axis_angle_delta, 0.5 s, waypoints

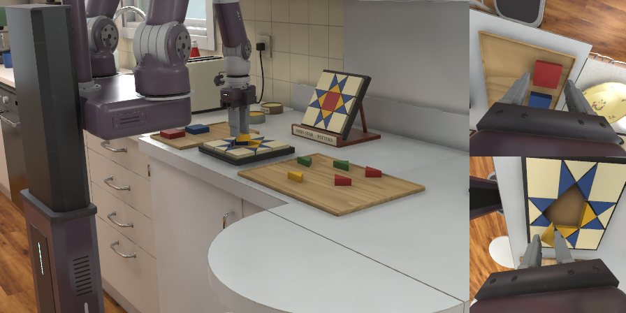R 366 -32 80, -1 -1 -100, 98 22 -1, 28. L 343 311 58, 1 0 -100, -5 100 0, 70. Base. Camera -617 -1460 499, 54 80 -27, 82 -57 -4

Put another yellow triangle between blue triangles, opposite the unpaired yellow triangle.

right position: 0.1 3.7 -1.3; rotation: 0.04 -0.02 -1.00 13.6; gripper: 2.4
left position: 0.0 0.0 0.0
base: 0.0 0.0 0.0
